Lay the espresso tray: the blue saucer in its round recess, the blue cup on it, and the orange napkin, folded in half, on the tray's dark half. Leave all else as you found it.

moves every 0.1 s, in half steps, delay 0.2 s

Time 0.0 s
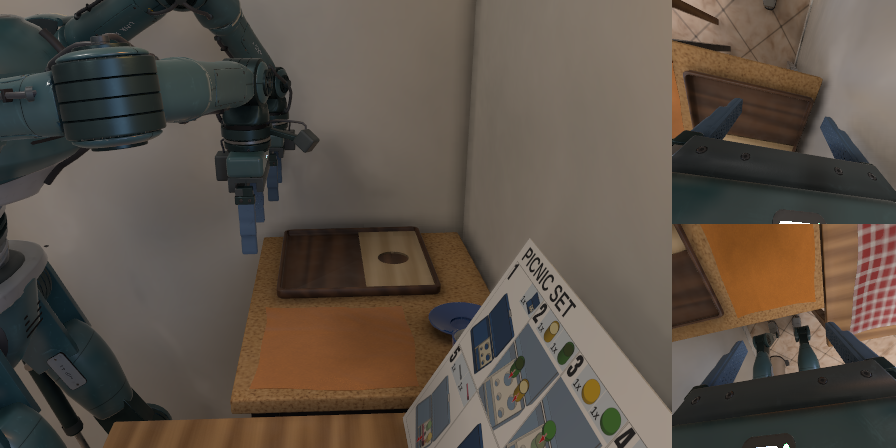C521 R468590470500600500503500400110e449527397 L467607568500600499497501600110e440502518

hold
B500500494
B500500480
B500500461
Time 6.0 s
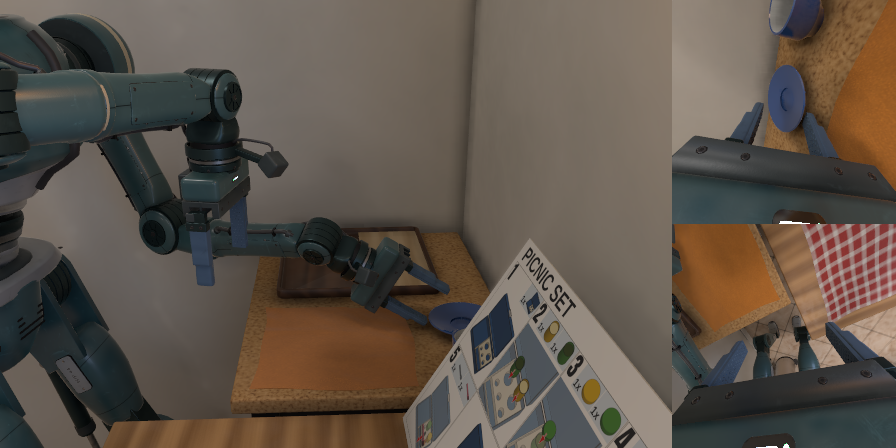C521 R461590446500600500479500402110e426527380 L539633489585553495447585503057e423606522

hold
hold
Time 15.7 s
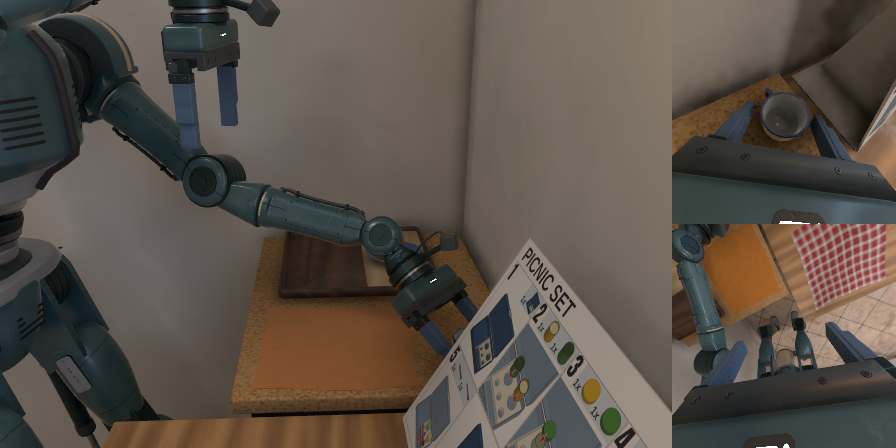C521 R461548446500600500479500402110e422508383 L548634458558562447433500426078e448581511

L500500500500500500460
L500500500500500500460
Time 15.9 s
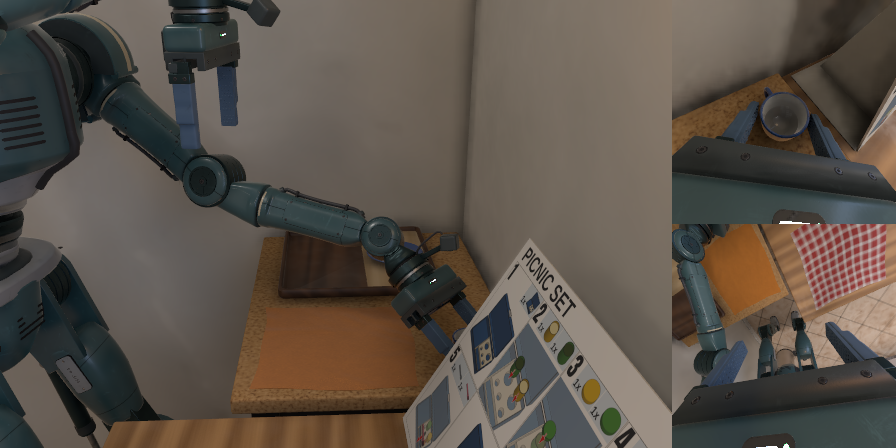C521 R461548446500600500479500402110e422508383 L548634458558562447433500426060e448581511

L500500500500500500490
L500500500500500500490
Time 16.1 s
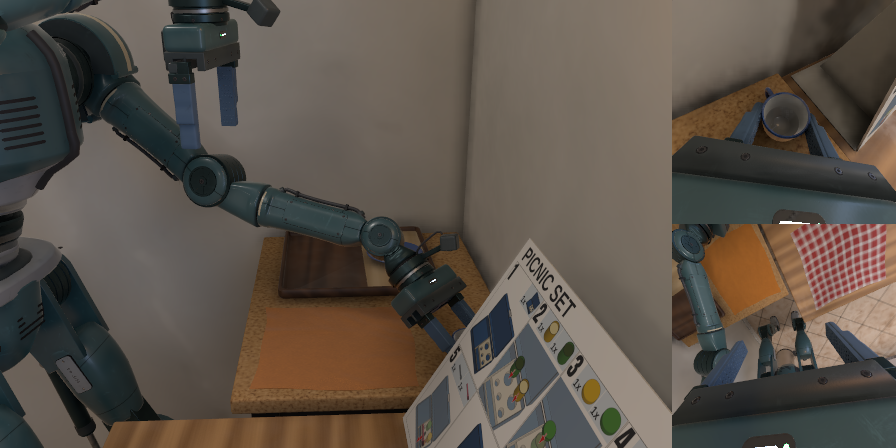C521 R461548446500600500479500402110e422508383 L548634458558562447432500426057e448581511

L500500500500500500490
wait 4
L498470502
L498442509
L491434535500494502500
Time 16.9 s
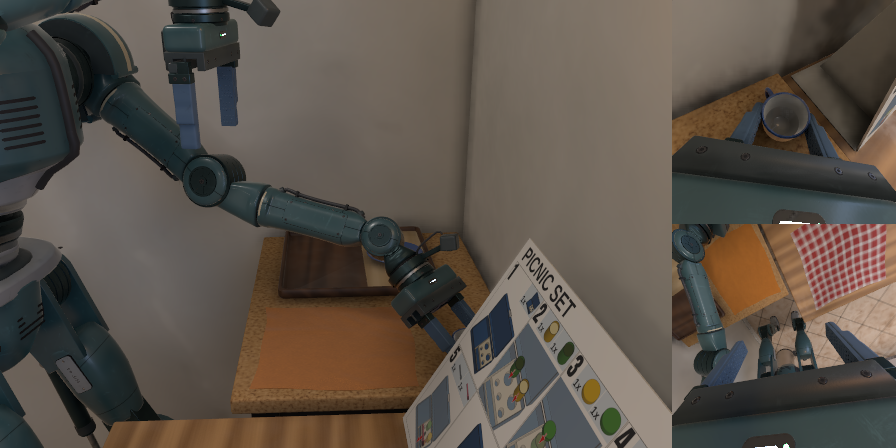C521 R461548446500600500479500402110e422508383 L548634458558562447432500426057e447582511

L483450565500490502500
L477474593500486502500
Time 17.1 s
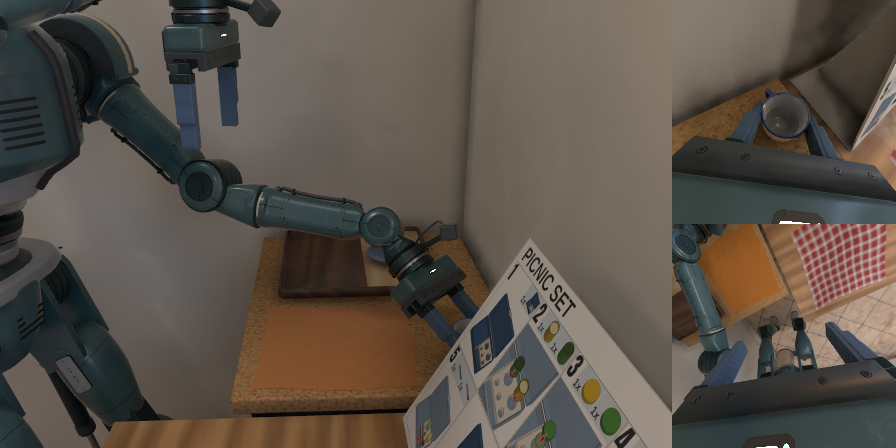C521 R461548446500600500479500402110e422508383 L548627459558562447433500426057e444586511

L473492612500484502500e453560537
L471502619500482502500e454554543
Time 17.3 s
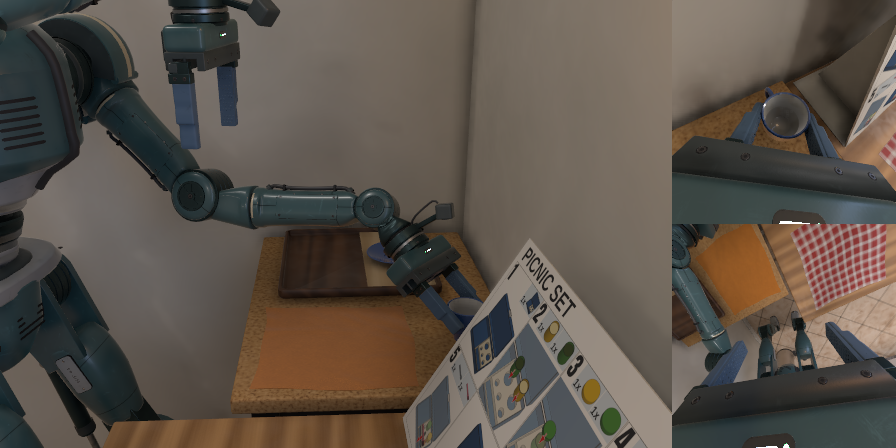C521 R461548446500600500479500402110e422508383 L545622467560563450436500423057e439592513

L471502621500482500500e454548543
L471500621500482500500e458540540
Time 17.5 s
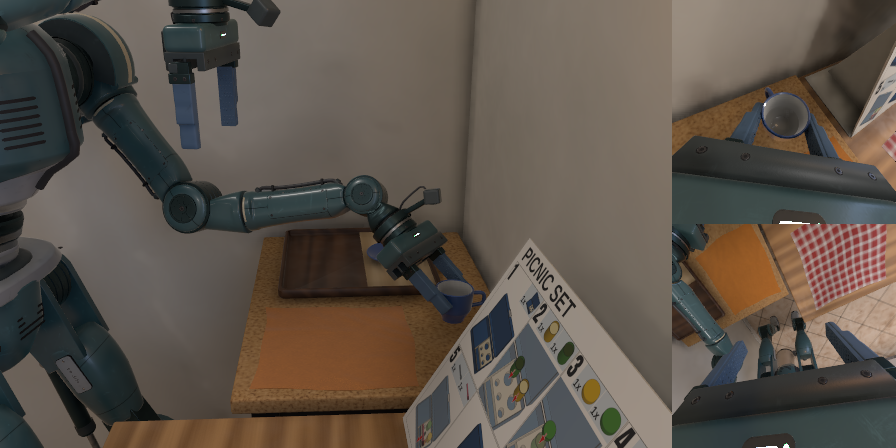C521 R461548446500600500479500402110e422508383 L543622476561563453439500420057e436595515

L469502621500482500500
L471502621500482500500
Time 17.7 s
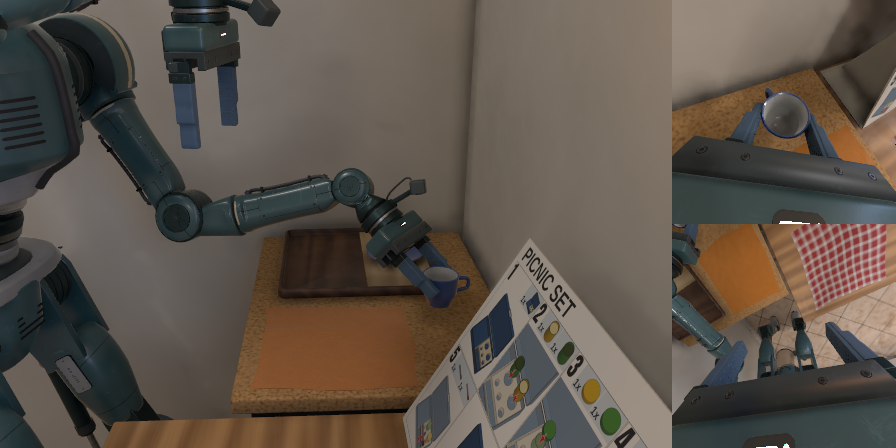C521 R461548446500600500479500402110e422508383 L539622491565563458446500416057e429602521

L471502621500482500500
L471502621500484500500
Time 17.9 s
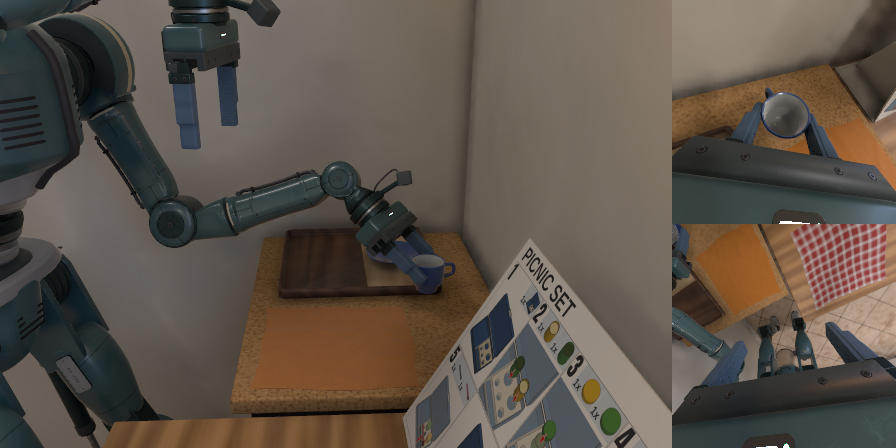C521 R461548446500600500479500402110e422508383 L535621504568563462452500412057e425606525

L471502619500484500500e469520548
L473502612500484498500e471518545
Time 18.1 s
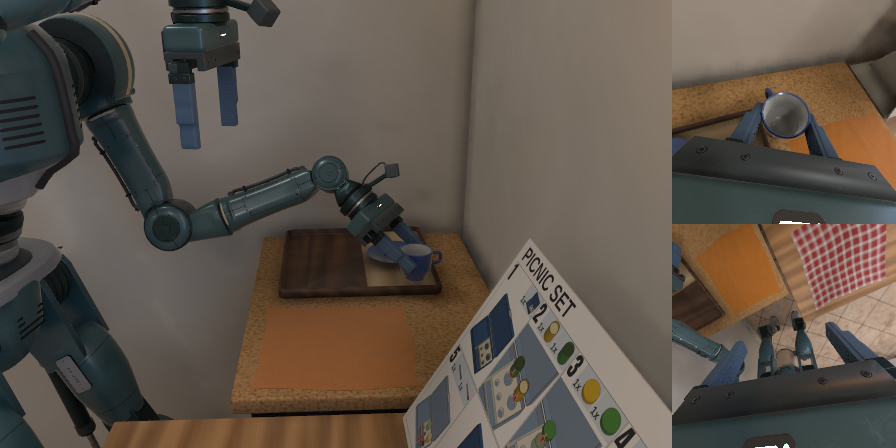C521 R461548446500600500479500402110e422508383 L532621516570563467457500410057e421608529

L475500602500484498500e474514539
L480500578500488498500
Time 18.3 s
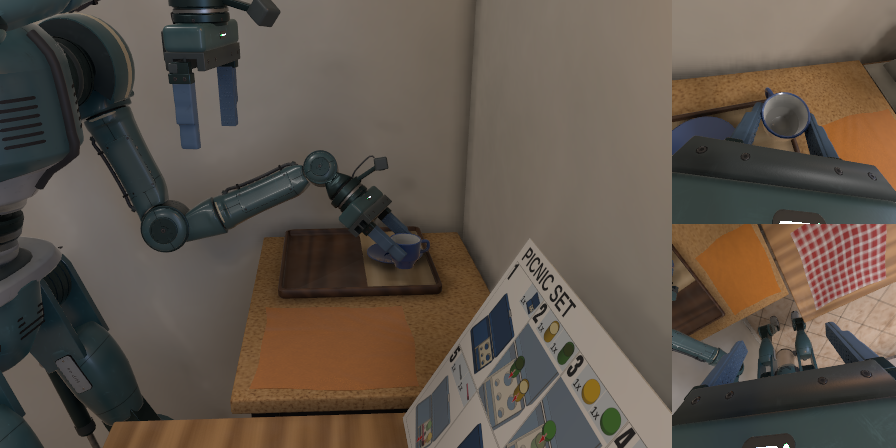C521 R461548446500600500479500402110e422507383 L528621529572563471463500407057e418610534

L487500554500492498500
L493502526
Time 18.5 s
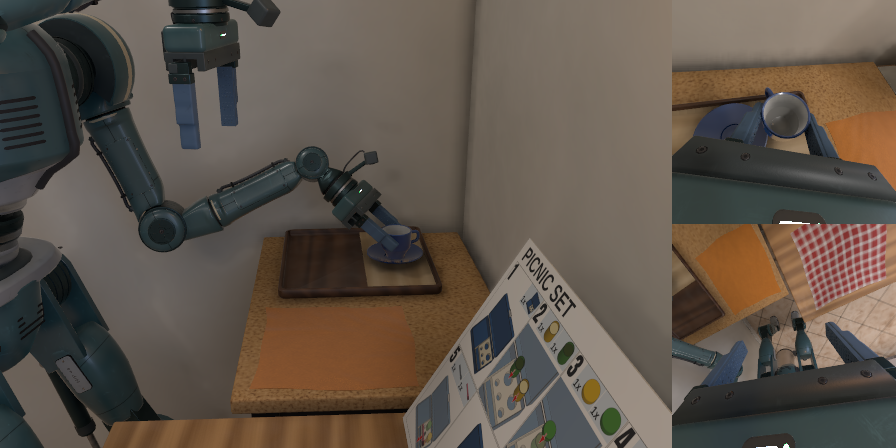C521 R461548446500600500479500402110e422508383 L526621539574562475468500405057e416611537

hold
L500498500
